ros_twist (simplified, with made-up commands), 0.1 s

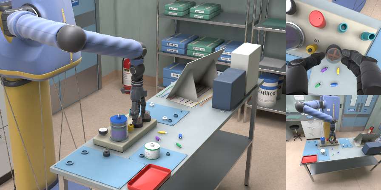R 676 -55 55, 0 0 -100, -24 97 0, 50, tips 0 -37 177, 15 35 178, -15 35 178. Base. Camera 1766 -1876 1052, -46 80 -38, 87 50 0

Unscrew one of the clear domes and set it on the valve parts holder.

twist: {linear: {x: -0.006, y: 0.007, z: 0.000}, angular: {x: 0.04, y: 0.02, z: -1.86}}
gripper: {position: 0.050}
thumb: {thumb_x: 0.000, thumb_y: 0.000, thumb_z: 0.000}
index: {index_x: 0.000, index_y: 0.000, index_z: 0.000}
middle: {middle_x: 0.000, middle_y: 0.000, middle_z: 0.000}
cmd_vel: {linear: {x: 0.000, y: 0.000}, angular: {z: 0.00}}
